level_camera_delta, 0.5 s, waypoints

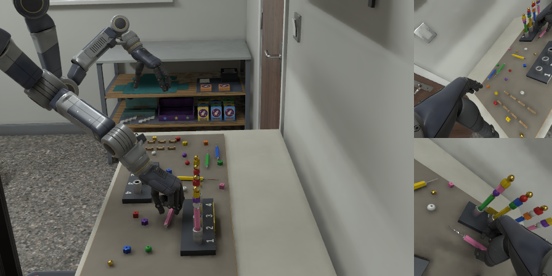R -119 664 1069, 0 100 0, 99 0 -13, 13, tips 15 27 125, 15 66 125, 6 44 74, -10 40 66, -22 39 59. L -215 476 1592, 0 100 0, -93 0 36, 96, tips 15 12 123, 21 -106 124, 4 -106 125, -13 -107 122, -28 -104 102. Base. Camera 1462, -1 39 92, 100 3 0

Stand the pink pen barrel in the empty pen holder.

R500513500500500500501t500499500i500500500m500500500r500500500l501500499 B500500500
